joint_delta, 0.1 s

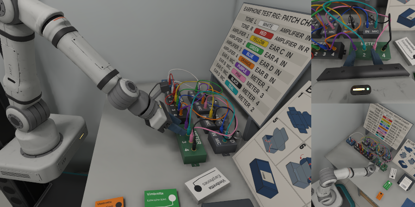R joints 11 13 120 86 23 -107, 637 -22 874, 72 26 -65, 35 -94 1, 47. Torso joints 293. Camera 640 -533 1281, -14 84 -53, 99 15 -1

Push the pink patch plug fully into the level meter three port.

R488438537433484583533
